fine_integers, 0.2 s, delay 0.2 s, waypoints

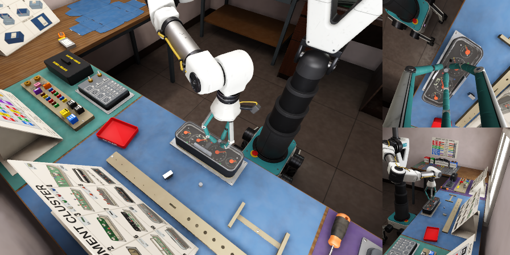R 421 -121 78, 0 1 -100, 100 1 0, 20, tips 0 -16 199, 14 8 200, -14 8 200. Base. Camera 811 62 684, -49 -38 -79, -62 78 0
42131,-12114,7843,-22042,-22352,-83,1957,0,-1630,19909,1387,796,19961,-1419,793,19956,0,0,0

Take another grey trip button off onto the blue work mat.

42163,-12115,7883,-22034,-22359,-91,775,0,-1125,19908,782,433,19963,-816,449,19957,10,-39,2
